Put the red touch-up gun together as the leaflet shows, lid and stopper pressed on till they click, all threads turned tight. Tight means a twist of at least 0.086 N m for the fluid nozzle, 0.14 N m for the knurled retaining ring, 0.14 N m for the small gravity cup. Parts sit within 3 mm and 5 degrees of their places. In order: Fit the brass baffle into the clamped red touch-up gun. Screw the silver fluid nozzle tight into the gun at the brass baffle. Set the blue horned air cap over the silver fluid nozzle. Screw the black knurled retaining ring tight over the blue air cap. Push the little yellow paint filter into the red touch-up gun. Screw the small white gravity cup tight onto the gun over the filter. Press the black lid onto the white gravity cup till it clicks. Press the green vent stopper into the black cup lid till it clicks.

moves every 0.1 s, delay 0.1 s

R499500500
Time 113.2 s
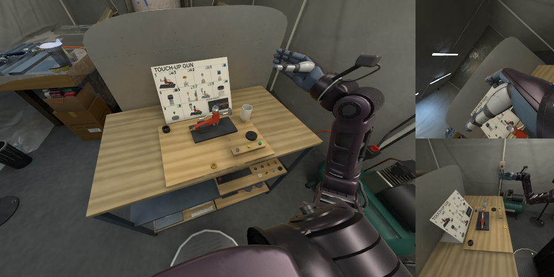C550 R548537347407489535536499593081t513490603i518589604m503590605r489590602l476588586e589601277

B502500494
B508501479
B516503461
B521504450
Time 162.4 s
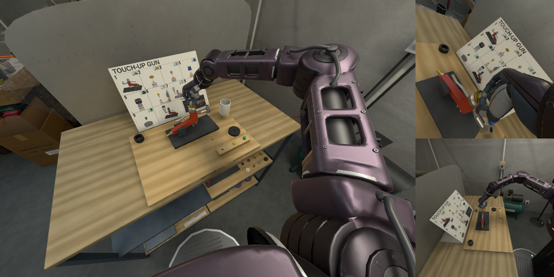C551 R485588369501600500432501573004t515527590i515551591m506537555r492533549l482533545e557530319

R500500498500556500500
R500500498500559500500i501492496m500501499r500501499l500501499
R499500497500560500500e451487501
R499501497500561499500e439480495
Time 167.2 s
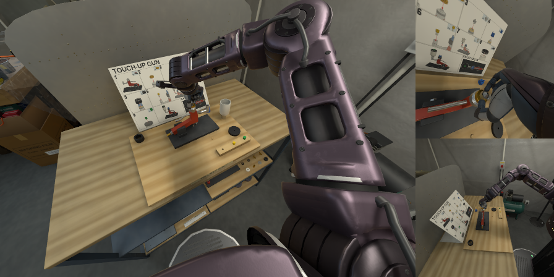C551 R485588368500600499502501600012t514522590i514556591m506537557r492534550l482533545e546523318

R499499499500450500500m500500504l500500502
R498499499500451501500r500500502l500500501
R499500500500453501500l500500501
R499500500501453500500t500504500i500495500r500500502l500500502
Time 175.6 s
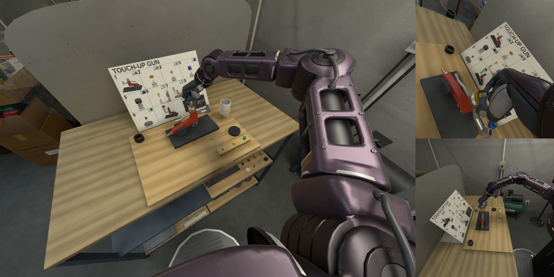C551 R485588368501600500425501566004t515527590i515551592m505537558r492533552l483533547e558531319

R500500498500549500500i501492496m500500497r500500498l500500498
R500500498500553500500
R500499497500557500500t501506497m500500498r500500498l500501498
R499499497501559499500e452485501
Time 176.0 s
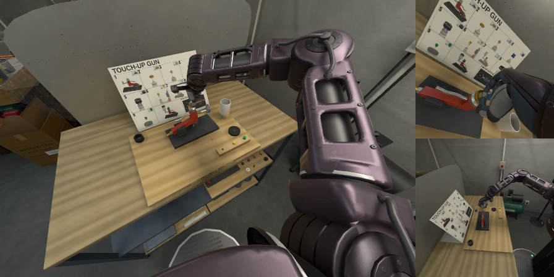C551 R485588368500600499488501599004t515527590i515551592m505537555r492533550l482533545e549527319

R499500497500560499500e439476494
R499499497500559499500m500501499r500501499l500501499e433477489
R499499497501552499500t500504499i501495498e441490490
R499499498501535499500t500501500i500499500m500500501r500500501l500500501e462499493
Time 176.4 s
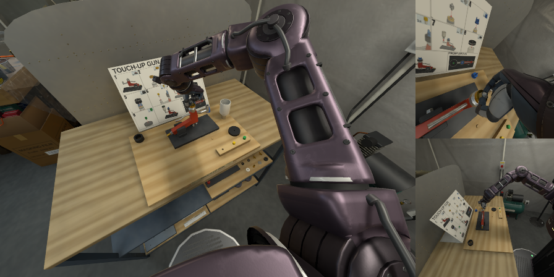C551 R486588368500600499562500578005t515527590i515551592m505537553r492534548l482534543e526520317

R499499498500510500500t500498500i500502500m500499501r500499501l500499501
R500499499500480500500t500496500i500504500e513490498
R500499499500458500500t500495500i500504500
R500499499500447500500t500497500i499504500e552501506
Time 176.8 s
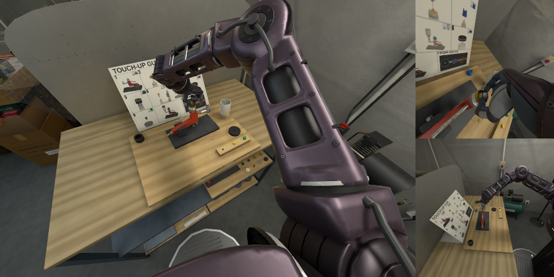C551 R486588368500600500549500587010t515523590i515554592m505536554r492533549l482533544e528517316

R499499499499446500500m500500504r500500502l501500503e561518510
R499500500500446500500m500500505r500501504
R499499500500446501500m500500505l500500502
R499499499500446501500m500500504r500500503l500500501
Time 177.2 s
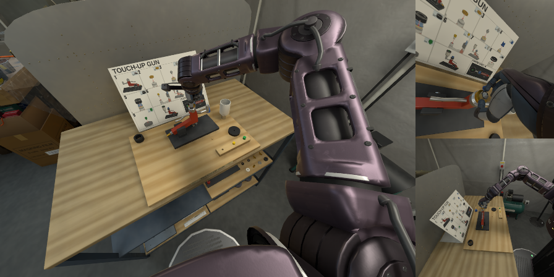C551 R485588368501600499476501597012t515522590i514557592m505536559r492534552l482533547e549524318

R499499499500447501500m500500503l500500501
R499499500501450501500r500500502
R498499501501451501500t500505501i501495500l500500503e514537506
R498499500500450500500e503546509
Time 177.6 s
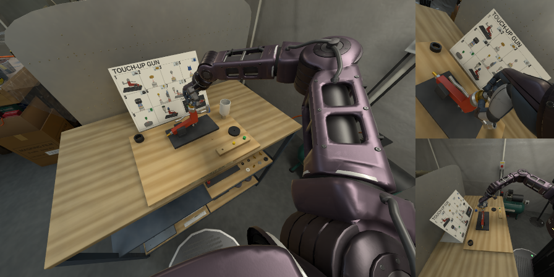C551 R485588368501600500419500558011t515523590i514556592m505536562r492533555l482533548e559534319

R499500499500451500500t500504500i501494499
R499500499500466501500t499498500i500494500
Ri500499499
R500500498501497500500t500501498i501498498l500500499
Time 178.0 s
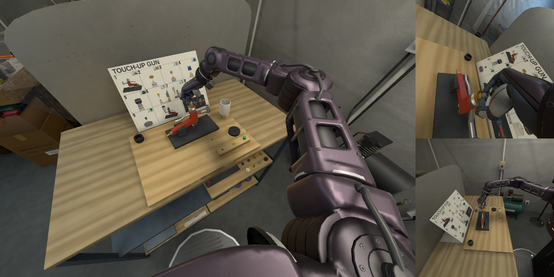C551 R484588368500600500401500516007t514523591i515550592m505536562r492534555l482533550e556545322

Rt501506497i501496497m500500498r500500498l500500498
Rt501507497i501494497m500500497
R500499499500511499500r500500497l501500498
R500499499500530499500t500506498i501492497m500500497l501501498
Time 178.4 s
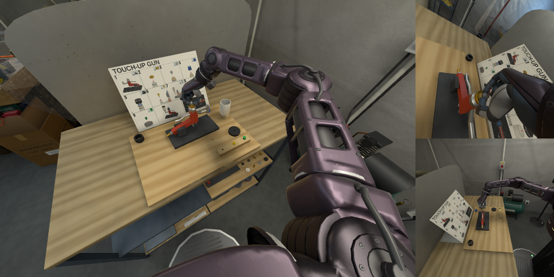C551 R485588368500600500402500520005t515526589i515550591m505536559r492534553l482533548e557544322

R501499499500545500500m500500497r500500498
R501500498500550500500r500500498l500500498e504471494
R501500498500550500500m500500497r500500498l500500498
R501500498500551500500r500500498
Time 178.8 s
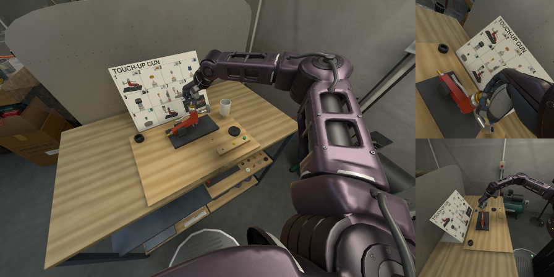C551 R485588368501600499434501575004t514526590i515550591m505536556r492534550l482534546e559534319

R501500498501553500500
R500500498501554500500m500501498r499501498l500500498e468487503
R500500497500553500500e458482501
R500500497500552499500e449475496
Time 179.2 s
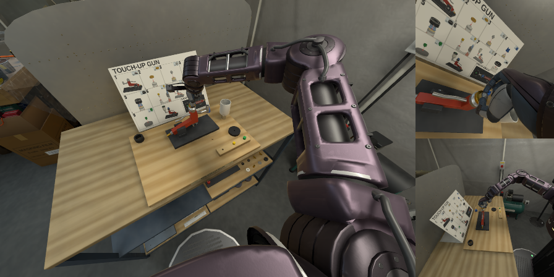C551 R485588368499600499500501600005t514526590i515550592m505537554r492534548l482534544e547528320

R500501497500552499500e441474492
R500500497500553499500r500501499l500501499e440482490
R500500497500546499500t500503499i501495498l500501500e449493491
R499500497500530499500t500501500i500499500r500500501l500500501e466499493
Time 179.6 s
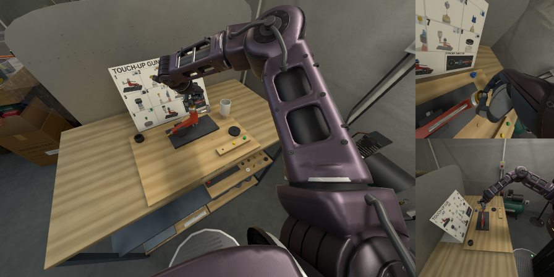C551 R486588368500600499564501576005t515526590i515550591m505537553r491535547l482535543e526521317

R499500497500506500500t500498500i500502500r500499501l500499501
R500499498500477500500t500496500i500504500l500499500e515489498
R500499499500458500500t500495500i500504500
R500499499500450500500t500498500e548499505
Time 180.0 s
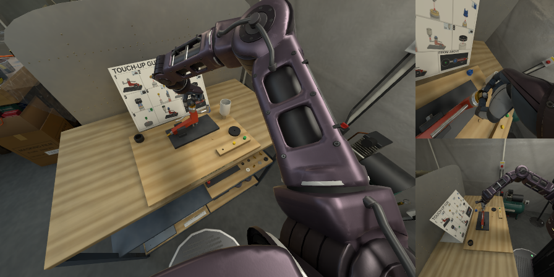C551 R485588368500600499549501587010t514523590i515554592m505537553r492534548l481534543e529517316

R499500499500448500500i499503500m500499504r500500502l501499503e559518510
R499500500500448501500m500500505r500500503
R500499501500449501500m500500505r500500503
R499498500501449500500t500500501m500500504r500500503l500500503
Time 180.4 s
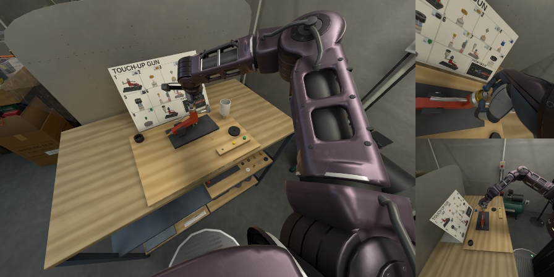C551 R485588368501600499470501596012t514522590i514557592m505537558r492534551l482533546e549524318

R498499499501450500500m500500504r500500504
R498499500500452501500l500500502
R499499500500452501500t500505500i500495500m500500502l500500502
R499499500500451501500r500500501e508539507
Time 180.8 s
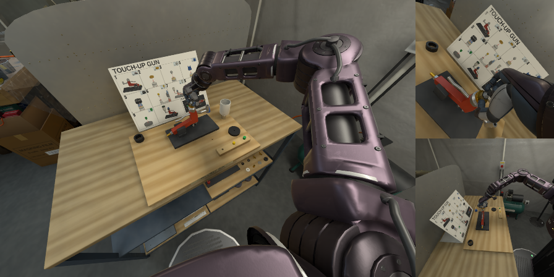C551 R485588368501600500417501556009t514524591i514554592m505537562r492534555l482533549e558532319

R499500500500455500500i501495500
R499500499500472501500t500498500i501495500
R498500498501489501500i500499500
R499499498501498500500t500501498i500498498
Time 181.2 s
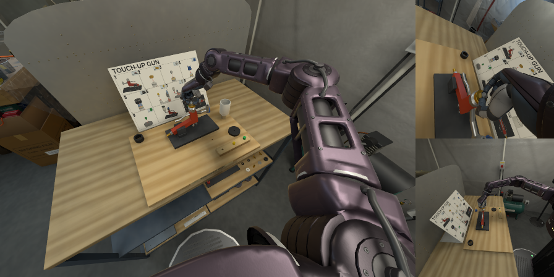C551 R484588368500600500403500526007t514524591i515551592m505537562r492534555l482533550e558542321

Rt501505498i501495497m500500497r500500498l501500498
Rt501507497i502493496
R500500499500513499500t501510496i502490494r500500497e504488497
R501500499500532499500t501512495i502488493m500500497l501500498
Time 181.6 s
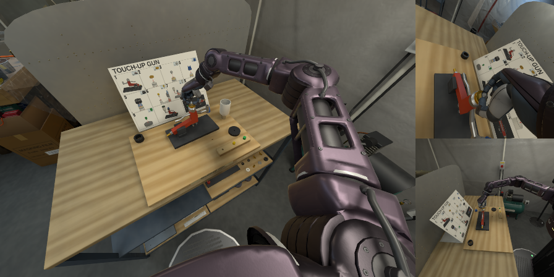C551 R485588368500600500405500531005t515526589i516550591m506537559r492534553l482533548e558541321

R501499498500544500500t501513494i502487493r500500498
R501500498500546500500m500500497r500500498l500500498
R501500498500546500500m500500497r500500498l500500498e490480497
R500500498501545500500r500500498e486491501
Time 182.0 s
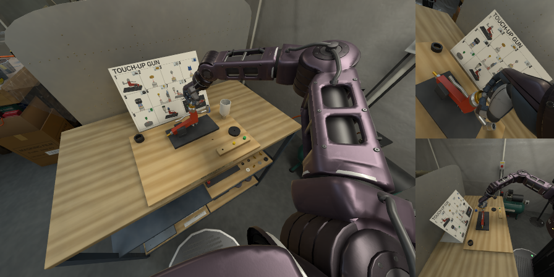C551 R485588368501600499447501585004t515527590i515550591m506537555r492534551l482533545e557530319

R500500498501542500500i503486492m500500498r500500498l500501498
R500500498501539500500
R500500498500538500500e472492502
R500500498500538500500m500501499r500501499l500501499e468489500
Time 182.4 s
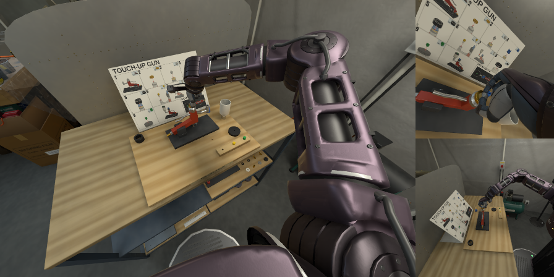C551 R485588368500600500492500600004t515527590i515550591m506537554r492534549l482534544e549528320

R500500497500538500500e463486498
R500500497500537499500e459483495
R500500497500537499500e455483492
R499500497500537500500r499501499e455488491
